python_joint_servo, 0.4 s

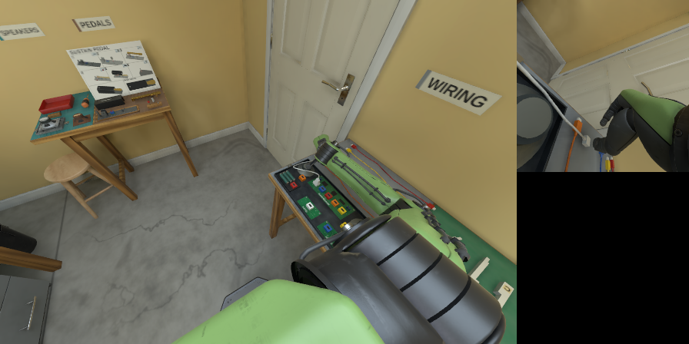R joints -3 53 93 -55 27, 481 -587 52, 2 -61 -80, 94 -25 22, 14, tips 15 26 124, 16 67 125, 6 43 74, -10 40 66. Torso joints 680. Base. Head -29 52. Camera 116 -37 627, 55 -30 -78, -48 -88 0
arm.servo_j([-0.049, 0.929, 1.620, -0.968, 0.470])
arm.gripper.move(0.014)
arm.move_thumb(0.015, 0.026, 0.124)
arm.move_index(0.016, 0.067, 0.125)
arm.move_middle(0.006, 0.043, 0.074)
arm.move_ring(-0.010, 0.040, 0.066)
torso.move(0.680)
base.move(0.000, 0.000, 0.000)
head.move(-0.500, 0.899)

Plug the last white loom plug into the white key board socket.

arm.servo_j([0.009, 0.872, 1.586, -1.019, 0.125])
arm.gripper.move(0.013)
arm.move_thumb(0.015, 0.027, 0.124)
arm.move_index(0.016, 0.067, 0.126)
arm.move_middle(0.006, 0.043, 0.073)
arm.move_ring(-0.010, 0.040, 0.065)
